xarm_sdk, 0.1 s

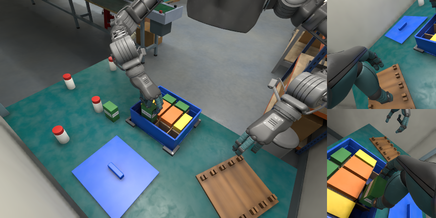R 538 -62 147, 1 -1 -100, 16 99 -1, 51, tips 15 12 125, 23 78 125, 6 78 126, -10 43 56. L 535 296 178, 0 0 -100, -90 44 0, 70, tips 15 -4 124, 24 -89 126, 7 -89 126, -10 -40 66. Base. Camera 922 167 630, -61 -27 -74, -48 87 8
right.set_servo_cartesian([537.5, -61.7, 146.8, -179.6, 0.7, 170.5])
right.set_gripper_position(451)
right.move_thumb(15.1, 12.1, 124.6)
right.move_index(23.4, 77.8, 125.3)
right.move_middle(6.3, 78.3, 125.5)
right.move_ring(-9.9, 42.9, 55.6)
left.set_servo_cartesian([535.3, 296.2, 178.2, -179.9, 0.3, -116.2])
left.set_gripper_position(616)
left.move_thumb(15.1, -4.3, 124.4)
left.move_index(23.7, -88.7, 125.6)
left.move_middle(6.8, -88.9, 125.9)
left.move_ring(-9.8, -40.4, 66.1)
base.move(0.0, 0.0, 0.0)

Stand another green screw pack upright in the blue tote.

right.set_servo_cartesian([537.6, -61.7, 124.8, -179.6, 0.7, 170.5])
right.set_gripper_position(323)
right.move_thumb(15.2, 23.6, 123.6)
right.move_index(22.8, 71.8, 124.5)
right.move_middle(6.3, 72.2, 124.4)
right.move_ring(-9.9, 42.9, 55.5)
left.set_servo_cartesian([535.4, 296.2, 178.3, -179.9, 0.3, -116.2])
left.move_thumb(15.2, -4.4, 124.4)
left.move_index(23.6, -88.9, 125.6)
left.move_middle(6.8, -89.1, 125.9)
left.move_ring(-9.8, -40.4, 66.2)
